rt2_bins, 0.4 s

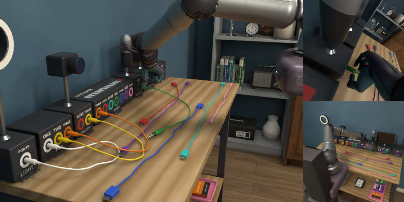R 638 -147 833, 17 0 -99, -1 -100 0, 13, tips 17 27 106, 17 67 107, 6 43 73, -10 41 62, -22 39 57. Base. Camera 184 998 1196, 33 -89 -32, -94 -35 0

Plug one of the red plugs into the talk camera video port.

0 84 154 161 128 128 128 220 128 128 128 128 128 128 128 128 128 128 128 130 128 128 129 128 128 128
